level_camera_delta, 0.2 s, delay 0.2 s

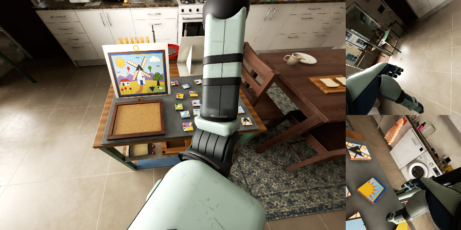R 249 514 316, 0 100 -1, 36 -1 -93, 68, tips 13 -1 104, 20 80 105, 5 80 106, -8 34 56. L -548 315 -136, 0 100 0, 88 0 -47, 81, tips 13 10 103, 18 -89 104, 3 -89 105, -11 -90 102. Base. Head -53 55. Camera 576, 0 82 57, 100 0 0

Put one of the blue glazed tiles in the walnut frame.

R515496508500499501499t500499500i500499500m500500500r500500500 L500500500 B500500500 E501500
